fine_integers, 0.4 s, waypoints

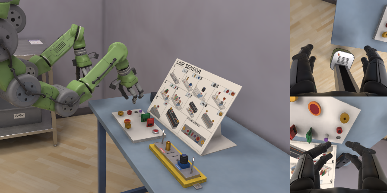R 585 130 105, 36 24 -90, -44 90 6, 35, tips 19 -26 147, 18 25 147, -18 26 147, -18 -26 147. L 406 339 106, 19 -10 -98, 28 -95 15, 126, tips 18 74 147, 18 -74 147, -18 -74 147, -18 74 147. Base. Camera 231 -1022 598, 31 87 -38, 95 -31 6
58504,13044,10455,-5893,26449,2240,3483,1875,-2562,14652,1842,2521,14688,-1842,2567,14663,-1842,-2566,14709,40606,33853,10605,29678,4511,2631,12610,1842,7401,14657,1842,-7409,14653,-1842,-7409,14653,-1842,7409,14653,0,0,0

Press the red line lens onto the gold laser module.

58342,14360,7464,-7771,25462,1978,3466,1876,-2570,14651,1842,2530,14682,-1842,2574,14658,-1842,-2573,14703,40608,33804,10621,29679,4511,2619,12610,1842,7401,14657,1842,-7410,14652,-1842,-7410,14652,-1842,7409,14652,13,9,1
